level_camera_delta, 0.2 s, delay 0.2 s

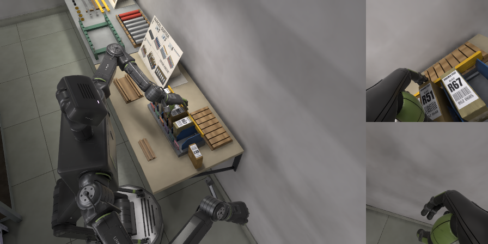R 208 1063 338, 2 100 1, 98 -2 21, 26, tips 15 26 125, 24 67 125, 6 67 125, -10 40 66, -22 39 59. L -14 1160 920, 7 100 2, -87 7 -49, 94, tips 15 8 124, 24 -102 126, 6 -101 126, -10 -42 56, -22 -41 51. Base. Camera 1326, 1 81 59, 100 -1 0

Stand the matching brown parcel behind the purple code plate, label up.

R500500500500500500499t500500500i500501500m500500500r500500500l500500500 L500500500500500500502t497513495i500490497m500490499r500504502l501501502 B500500500
